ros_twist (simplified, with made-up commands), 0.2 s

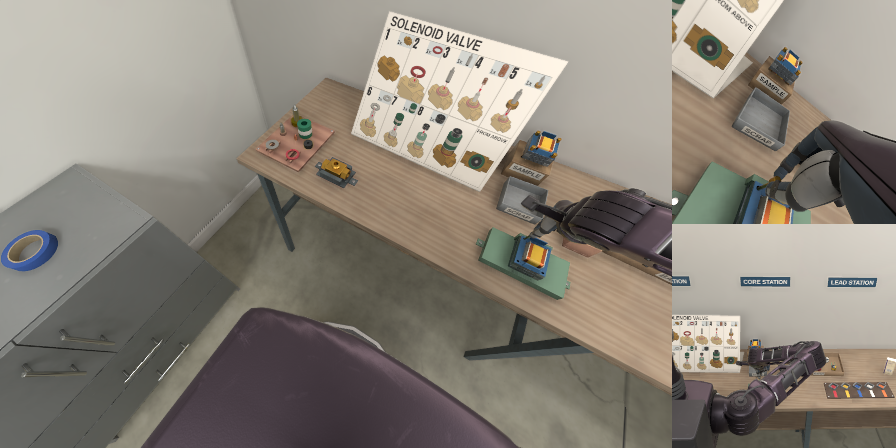R 528 -185 781, 0 0 -100, 98 -21 0, 0, tips 14 32 105, 14 49 105, 5 38 53, -9 36 47, -18 35 43. Base. Camera 107 33 1236, 42 26 -87, 53 -85 0

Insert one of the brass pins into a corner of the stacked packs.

twist: {linear: {x: 0.000, y: 0.000, z: -0.028}, angular: {x: 0.00, y: 0.00, z: 0.00}}
gripper: {position: 0.000}
thumb: {thumb_x: 0.000, thumb_y: 0.000, thumb_z: 0.000}
index: {index_x: 0.000, index_y: 0.000, index_z: 0.000}
middle: {middle_x: 0.000, middle_y: 0.000, middle_z: 0.000}
ring: {ring_x: 0.000, ring_y: 0.000, ring_z: 0.000}
little: {little_x: 0.000, little_y: 0.000, little_z: 0.000}
cmd_vel: {linear: {x: 0.000, y: 0.000}, angular: {z: 0.00}}
